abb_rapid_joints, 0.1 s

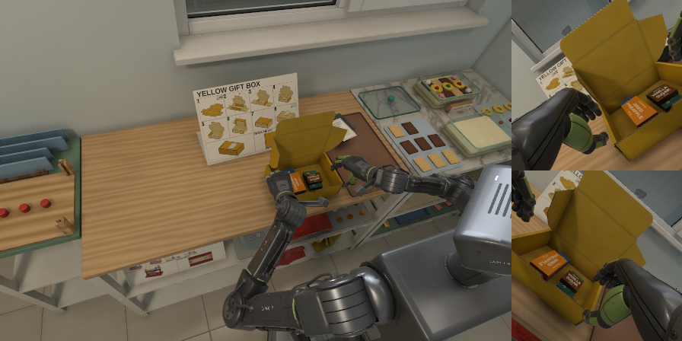R joints 49 36 -65 131 17 -87 66, 446 -66 127, 24 9 -97, 95 16 25, 56, tips 15 11 125, 21 83 125, 4 83 125, -13 83 121, -28 85 109. L joints 15 35 -24 134 14 -75 38, 458 155 129, 34 -15 -93, -93 11 -36, 31, tips 15 -23 124, 21 -69 125, 4 -70 125, -12 -70 122, -27 -73 109. Torso joints 392. Base. Camera -2 467 980, 53 -24 -82, -31 -95 7
T_ROB_R: MoveAbsJ [49.4,36.1,-64.6,130.5,16.5,-87.2,66.4], vmax, fine, tool0;
T_ROB_R: g_MoveTo 56.4;
T_ROB_R: Set_thumb [14.5,11.3,124.7];
T_ROB_R: Set_index [21.1,82.7,125.2];
T_ROB_R: Set_middle [3.9,82.7,125.3];
T_ROB_R: Set_ring [-12.9,82.8,121.4];
T_ROB_R: Set_little [-27.8,85.0,109.2];
T_ROB_L: MoveAbsJ [14.9,34.6,-24.0,134.4,14.4,-75.1,38.4], vmax, fine, tool0;
T_ROB_L: g_MoveTo 31.1;
T_ROB_L: Set_thumb [14.9,-23.5,124.4];
T_ROB_L: Set_index [20.9,-69.5,125.1];
T_ROB_L: Set_middle [3.8,-69.7,125.4];
T_ROB_L: Set_ring [-12.3,-70.4,121.9];
T_ROB_L: Set_little [-27.0,-72.5,109.3];
Set_torso [391.6];
Set_base [0.0,0.0,0.0];

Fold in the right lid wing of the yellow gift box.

T_ROB_R: MoveAbsJ [39.0,50.0,-57.1,132.2,11.0,-64.4,69.6], vmax, fine, tool0;
T_ROB_R: Set_thumb [14.6,11.4,124.7];
T_ROB_R: Set_index [21.0,83.0,125.1];
T_ROB_R: Set_middle [3.9,82.8,125.2];
T_ROB_R: Set_ring [-12.9,82.9,121.4];
T_ROB_R: Set_little [-27.8,85.2,109.1];
T_ROB_L: MoveAbsJ [24.0,24.8,-33.8,131.3,9.9,-90.1,38.6], vmax, fine, tool0;
T_ROB_L: g_MoveTo 31.3;
T_ROB_L: Set_thumb [15.0,-23.3,124.4];
T_ROB_L: Set_little [-27.1,-72.7,109.3];
Set_torso [392.5];
